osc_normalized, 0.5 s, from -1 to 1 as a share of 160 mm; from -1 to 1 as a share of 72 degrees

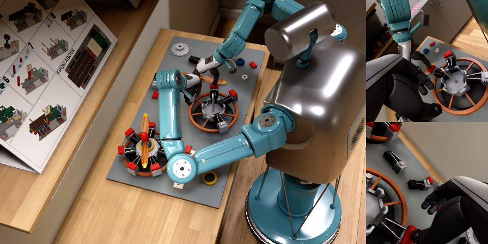R 460 41 116, -2 0 -100, 89 46 -1, 41, tips 14 19 124, 21 75 126, 4 75 125. L 417 203 215, 0 0 -100, -7 100 0, 28, tips 15 -25 125, 22 -68 126, 4 -68 126. Base. Camera -181 997 1427, 38 -46 -81, -83 -56 -7

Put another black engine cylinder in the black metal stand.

[0.038, -0.206, 0.222, 0.000, 0.000, 0.000, 0.18, -0.002, -0.005, -0.001, 0.000, 0.000, 0.000, 0.000, 0.000, 0.000, 0.000, 0.000, 0.000, 0.000, 0.000, 0.000, 0.41, 0.000, 0.000, 0.000, 0.000, 0.000, 0.000, 0.000, 0.000, 0.000, 0.000, 0.000, 0.000]
